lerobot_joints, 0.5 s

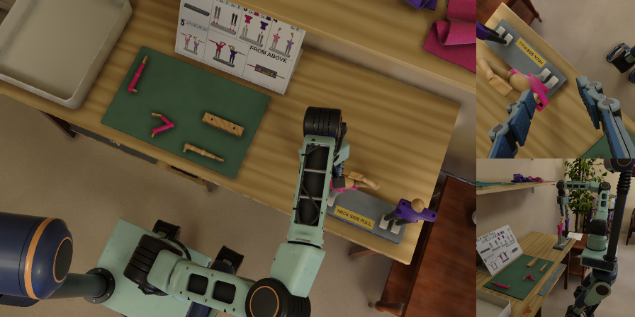R joints 92 51 98 101 -63 98 -45, 376 -301 371, -9 -24 -97, -84 55 -6, 58. Torso joints 379. Base. Camera 59 -198 1481, 25 10 -96, 39 -92 0
{"j1.pos": 92.0, "j2.pos": 51.3, "j3.pos": 98.4, "j4.pos": 101.0, "j5.pos": -63.3, "j6.pos": 97.8, "j7.pos": -45.4, "grip.pos": 42, "t1.pos": 378.8, "forward.pos": 0.0, "left.pos": 0.0, "turn_left.pos": 0.0}

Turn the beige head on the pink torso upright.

{"j1.pos": 86.0, "j2.pos": 50.1, "j3.pos": 95.0, "j4.pos": 102.7, "j5.pos": -73.7, "j6.pos": 93.7, "j7.pos": -69.3, "grip.pos": 44, "t1.pos": 379.7, "forward.pos": 0.0, "left.pos": 0.0, "turn_left.pos": 0.0}
